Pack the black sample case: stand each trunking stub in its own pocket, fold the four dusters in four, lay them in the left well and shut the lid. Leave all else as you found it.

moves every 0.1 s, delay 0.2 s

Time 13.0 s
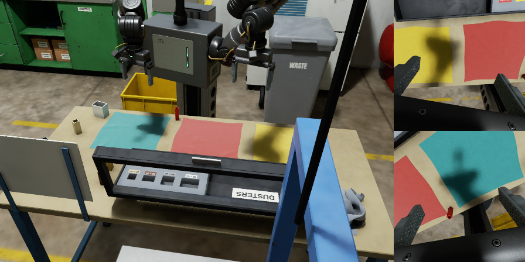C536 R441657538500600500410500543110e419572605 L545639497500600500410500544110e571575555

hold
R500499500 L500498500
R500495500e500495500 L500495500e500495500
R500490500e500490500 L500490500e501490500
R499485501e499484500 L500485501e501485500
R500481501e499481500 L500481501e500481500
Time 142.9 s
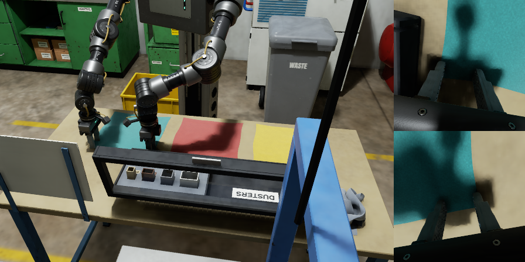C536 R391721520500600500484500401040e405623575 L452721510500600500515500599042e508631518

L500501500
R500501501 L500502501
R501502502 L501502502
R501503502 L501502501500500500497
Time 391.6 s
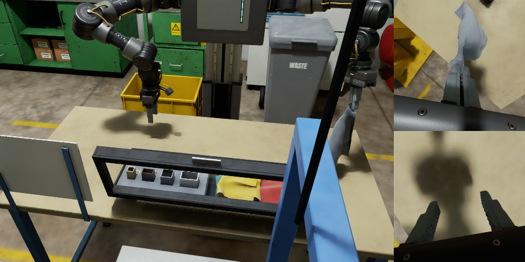C536 R452702539499600495484495401061e401600544 L629649483504597475474526593002e668579542

L473479518503508496500e483466492
L473480518502507496500e481465493
L473480518502507496500e479462495
L473480518503508496500e476460496
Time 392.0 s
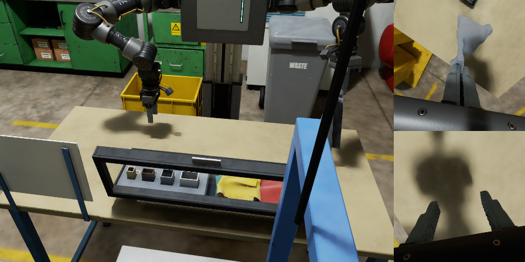C536 R452702539499600495484495401061e401600544 L618641491508597477486524596002e662565539

L473479518503508496500e473458498
L473479517503507497500e473461500
L473480517502507497500e472463502
L473481517502507497500e470465502
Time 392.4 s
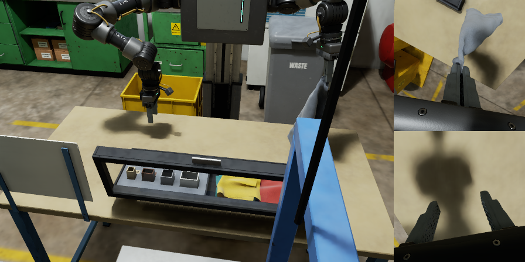C536 R452702539499600495484495401061e401600544 L607632498511597479498521598002e651548538

L473482516502507496500e471470501
L472486514502506497500e472478498
L471491512502505498500
L471495509501503499500
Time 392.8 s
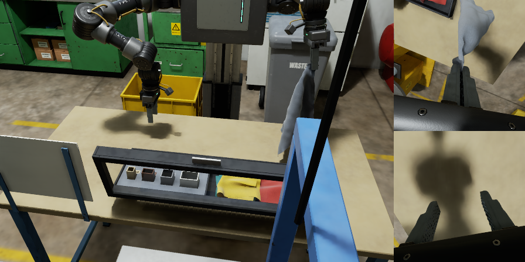C536 R452702540499600495484495401061e401600544 L596625504514597480508519598002e639536539

L471497508501502499500
L471498507500502499500
L470498508500502499500
L470498508500502499500
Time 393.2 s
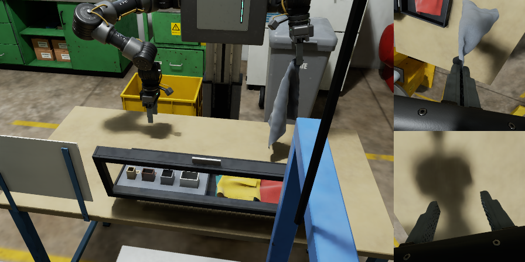C536 R452702539499600495484495401061e401600544 L584624508515597480512518598002e627531535

L471498508501502499500e469491496
L471499507501503499500e469491497
L471499507
L472498507500502499500
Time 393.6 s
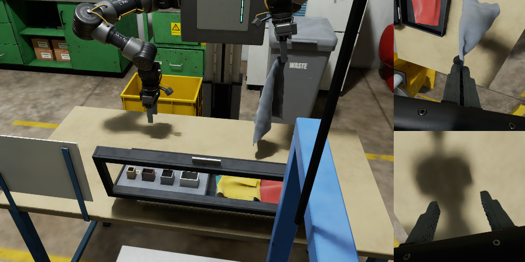C536 R452702539499600495484495401061e401600544 L571623511517597481515517597002e614528533

L473498507500502499500
L475499506
L479500505
L483500504
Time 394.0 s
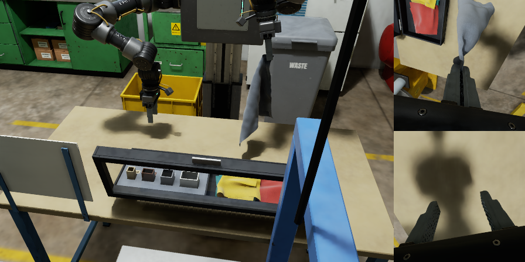C536 R452702539499600495484495401061e401600544 L560622513518596480518517597002e602526532

L485500502
L486500502
L487500503500501500500
L489499502
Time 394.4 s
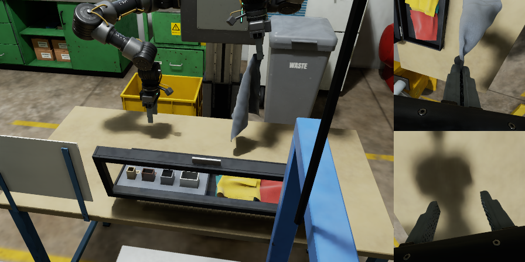C536 R452702539499600495484495401061e401600544 L553622515518596480518517597002e596526531

L493499501
hold
L500500500
hold
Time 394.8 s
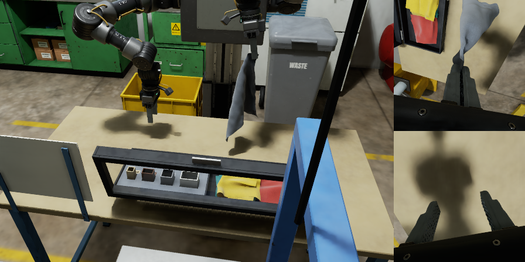C536 R452702539499600495484495401061e401600544 L550622515517596480518517597002e593526531

hold
hold
hold
hold
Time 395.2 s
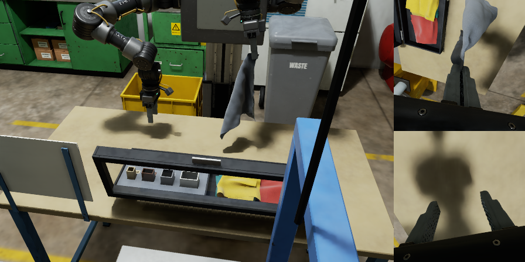C536 R452702539499600495484495401061e401600544 L550622515517596480518517597002e593526531

hold
hold
hold
hold
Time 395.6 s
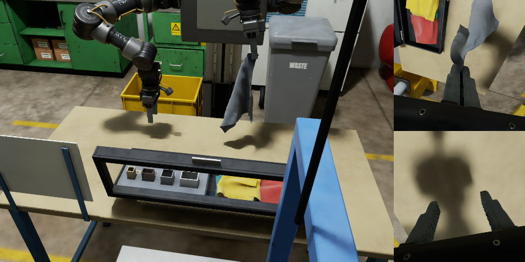C536 R452702539499600495484495401061e401600544 L550622515517596480518517597002e593526531

hold
hold
hold
hold
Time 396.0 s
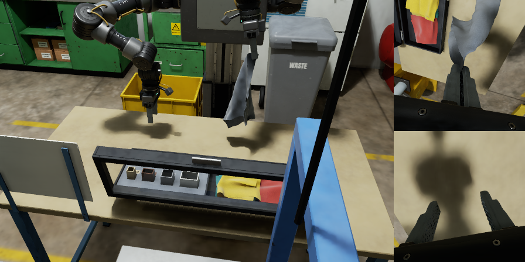C536 R452702539499600495484495401061e401600544 L550622515517596480518517597002e593526531

hold
hold
hold
hold
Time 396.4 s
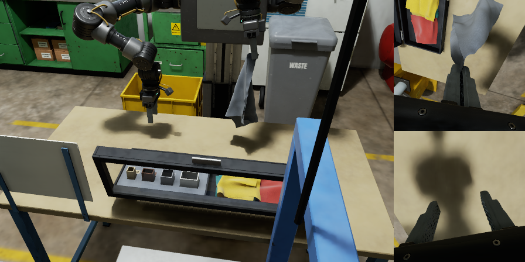C536 R452702539499600495484495401061e401600544 L550622515517596480518517597002e593526531

hold
hold
hold
hold
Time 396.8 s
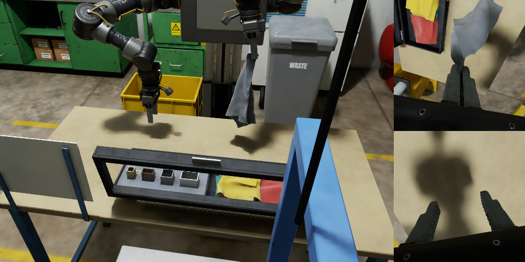C536 R452702539499600495484495401061e401600544 L550622515517596480518517597002e593526531

hold
hold
hold
hold
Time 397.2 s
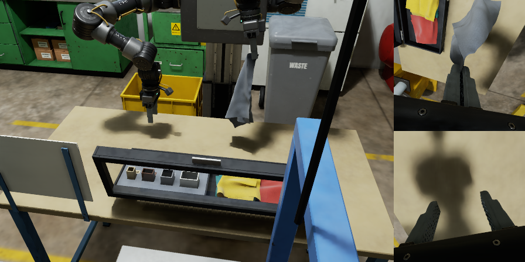C536 R452702539499600495484495401061e401600544 L550622515517596480518517597002e593526531

hold
hold
hold
hold
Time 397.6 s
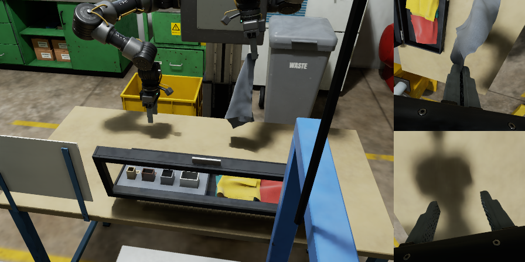C536 R452702539499600495484495401061e401600544 L550622515517596480518517597002e593526531

hold
hold
hold
hold
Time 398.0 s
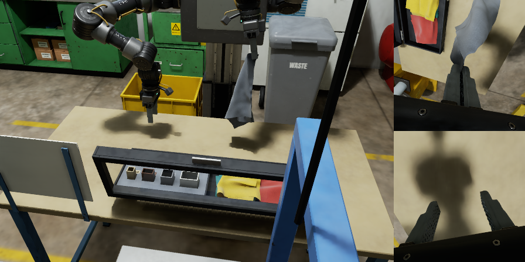C536 R452702539499600495484495401061e401600544 L550622515517596480518517597002e593526531

hold
hold
hold
hold
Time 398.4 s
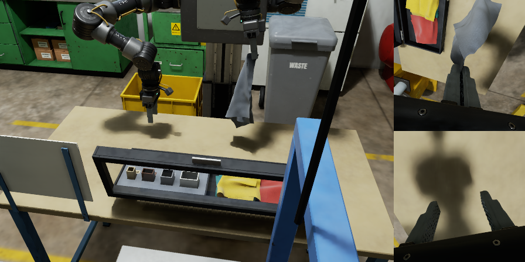C536 R452702539499600495484495401061e401600544 L550622515517596480518517597002e593526531

hold
hold
hold
hold
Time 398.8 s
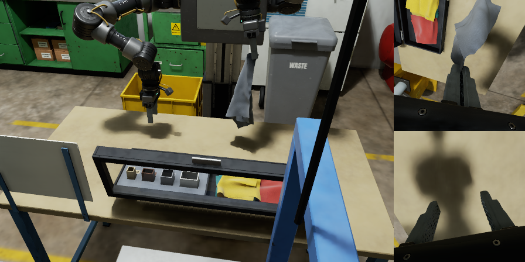C536 R452702539499600495484495401061e401600544 L550622515517596480518517597002e593526531

hold
hold
hold
hold
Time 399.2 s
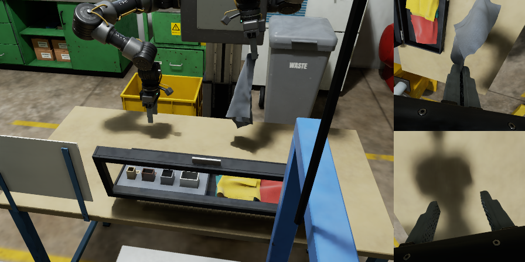C536 R452702539499600495484495401061e401600544 L550622515517596480518517597002e593526531

hold
hold
hold
hold
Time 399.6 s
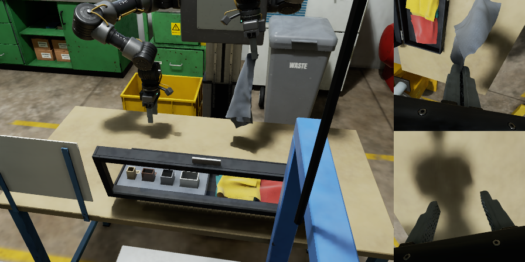C536 R452702539499600495484495401061e401600544 L550622515517596480518517597002e593526531

hold
R500500500500500500497
R501500500500500500497 L500500500500501500500
R501499500500500499500 L500500500500502500500
R502499500500500498500 L500500500500504500500
R503498500500500498500 L500500500500505500500e501497503
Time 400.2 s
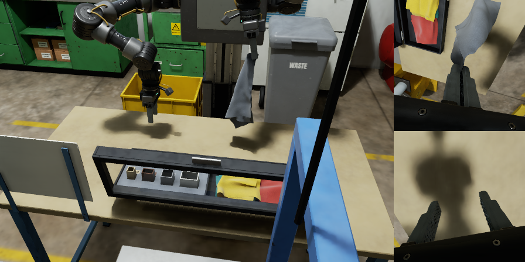C536 R452701539500600495484495401058e401600544 L550622515517596480520517597002e593526531

R504498499500499497500 L500500500500507500500
R504498499499499496497 L500500499500508500500
R505498499499500495500 L500499499500510500500
R506497499500500495500 L500499498500512500500
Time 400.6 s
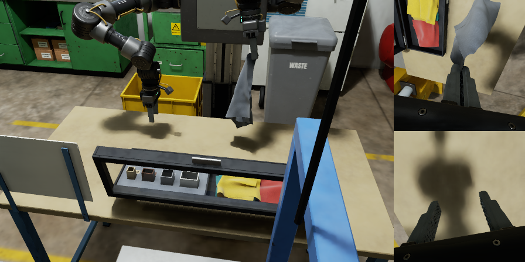C536 R454701539504600494485495401055e399600546 L550622515515596478528517594002e594525532

R507496499500500494500 L500500498500513500500
R508496498500500494500 L500500498500514500500
R508497499500500493500 L500500499500514500500
R508496498500500493497 L500500499500514500500
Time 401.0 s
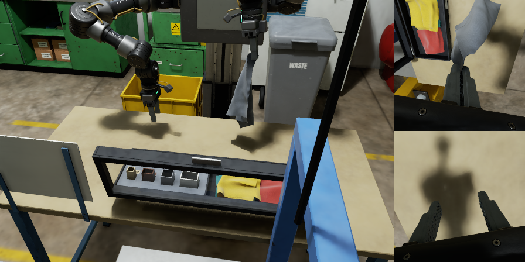C536 R457699538512599494484496401055e396600549 L550622514511596476545517588002e597526531

R507496499499500493500 L500500498500514500500
R507496498499500493500 L500500498500514500500
R508496498500500494500 L500500499500514500500
R508496498500500494500 L500500499500515500500e509500501
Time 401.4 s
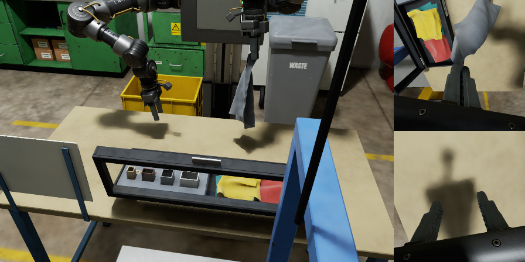C536 R460698538523597494484497401052e392601554 L550622513505596474564517575002e600526531

R508496499500500493500 L500500498500515500500
R507496498499500493500 L500499498500514500500
R507496498499500493497 L499499499500514500500
R508496498500499493500 L499500499500514500500
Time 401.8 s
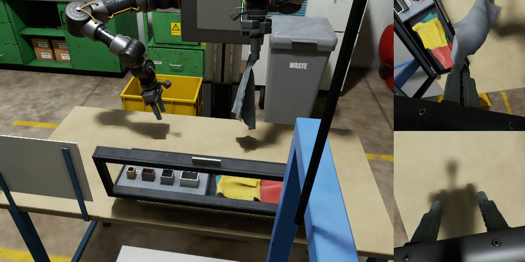C536 R463696537531595493484498401052e389602557 L550622512500596474578517561002e604527531

R509495498500500493500 L500500499500514500500
R509495498499500494500 L501500499500514500500
R510496498499500493500 L500500499500515501500
R511496499499500493497 L500500499500515501500
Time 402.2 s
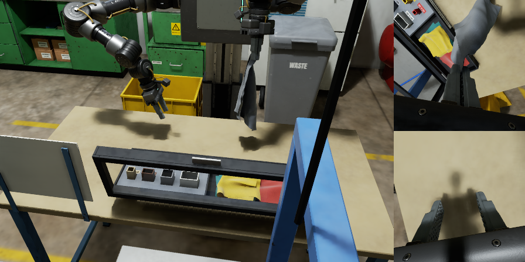C536 R466694536539592493484499401049e387603560 L549622512495596474587516546002e608529530

R511496498499500493500 L500500498500514500500
R511495498499500493500 L500500498500514500500e508502501
R512496497499500493500 L499500498500514500500
R513495497499500493500 L499499499500514500500
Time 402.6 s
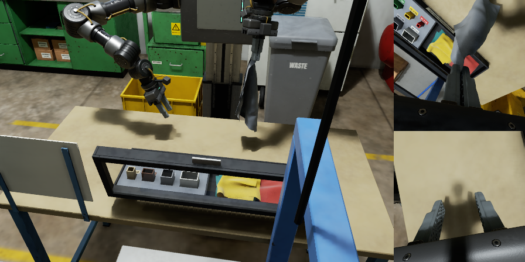C536 R471693535548587492484500401046e386605562 L549622511490596476595517527002e613531530

R513495497499500493500e500503501 L500500499500514500500
R512496498499500493497e500502501 L500500499500515500500
R513496497499500493500e500504501 L500500498500514500500
R513495497499500493496 L500500498500514500500
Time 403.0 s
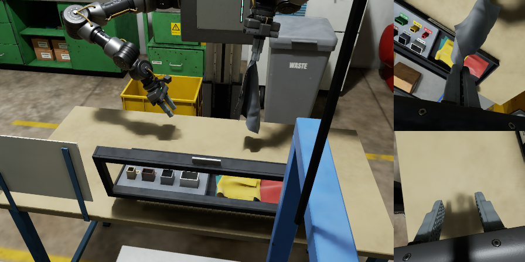C536 R476691534556582491484500401046e385606563 L549622511485596478598517506002e617532529

R513495497499500493500 L500500498500514500500
R512496498499500493500 L500500499500514500500
R513495498499500493500 L500500499500514500500
R513495497498500493500 L500500499500515500500
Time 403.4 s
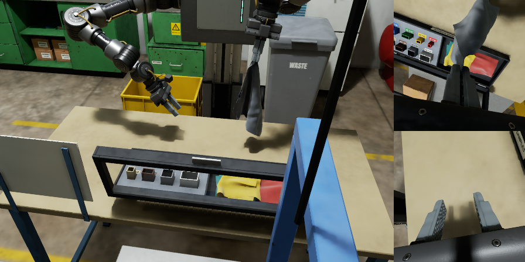C536 R482689533565575490484500401042e385609563 L549622510481597482597517484002e621535529

R513495497498500493497 L500499499500515501500
R513495498499500492500 L500500499500514501500
R513495497499500493500 L500500499500514500500
R512496497499501493500 L500500499500514500500
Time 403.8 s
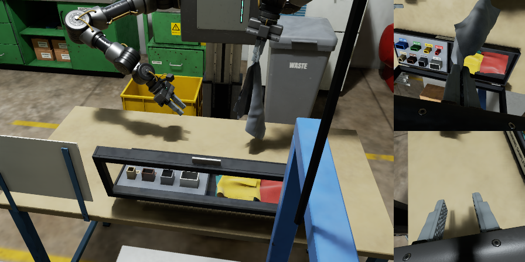C536 R488687532573568489484500401039e386612564 L549622509477596487592517464002e624537528

R513495497499501493500 L499499498500514500500
R513495498499501493497 L499500498500514500500e502501500
R514495497498501493500 L500500499500515500500
R514496497498502493500 L500500499500515500500
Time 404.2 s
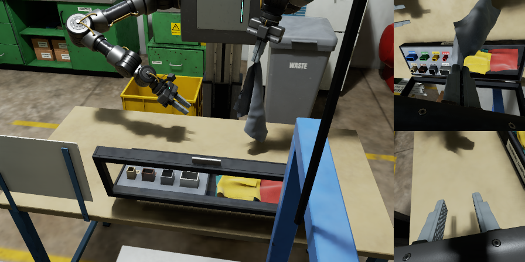C536 R492685531578561487483500401036e387616564 L549622509475596491584517448002e625539527

R514496497498502493500 L500500499500514500500
R514496497499502494500 L500500499500514500500
R515495497499502494500 L500500499500514500500
R515495497498503494497e505508497 L499500499500514500500
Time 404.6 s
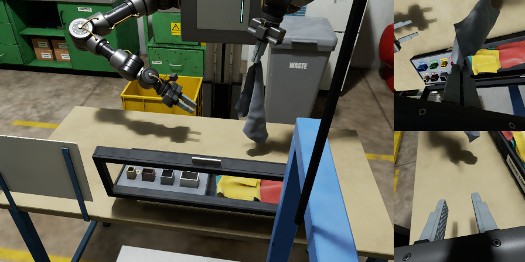C536 R498683529583553484481500402036e388620564 L549622508474596497571517432002e626540527

R514496496498503493500e505510498 L500500499500514500500
R514496497498502493500 L500499499500514500500
R515496497499502493496 L500499499500515500500
R515495497498502493497 L499500499499515500500
